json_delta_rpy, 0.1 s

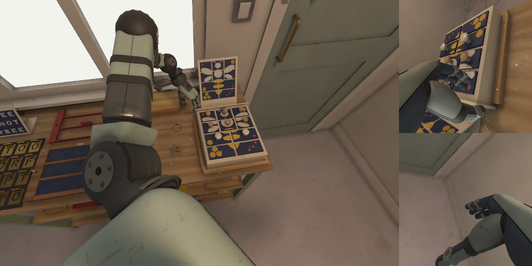R 429 -355 359, 0 0 -100, 100 0 0, 81, tips 13 -10 103, 18 89 104, 3 90 105, -11 90 102. L 414 449 128, 2 1 -100, -26 96 1, 38, tips 13 -14 105, 20 -65 105, 5 -64 106, -8 -34 56. Base. Head 47 58. Camera 101 52 715, 36 38 -85, 73 -69 0

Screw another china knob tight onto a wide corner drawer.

{"left": {"position": {"x": -4.7, "y": 12.6, "z": 0.0}, "rotation": {"roll": -0.1, "pitch": 0.0, "yaw": 7.3}}}
